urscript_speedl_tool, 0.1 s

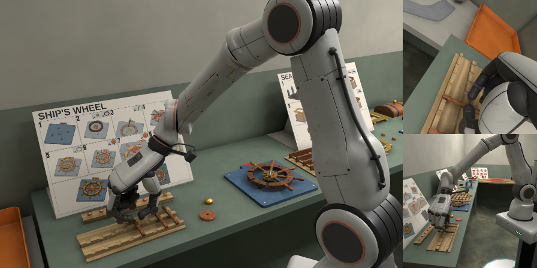R -174 574 803, -1 100 1, -92 0 -39, 1, tips 24 50 154, 26 84 157, 9 61 105, -14 57 94, -30 55 84. Base. Camera 603, 0 38 92, 100 1 0

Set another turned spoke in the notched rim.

speedl(in_tool([-0.001, 0.001, 0.020, 0.00, 0.00, 0.00]), a=5)
rq_move(254)
set_thumb([0.000, 0.000, 0.000])
set_index([0.000, 0.000, 0.000])
set_middle([0.000, 0.000, 0.000])
set_ring([0.000, 0.000, 0.000])
set_little([0.000, 0.000, 0.000])
set_base([0.000, 0.000, 0.00])
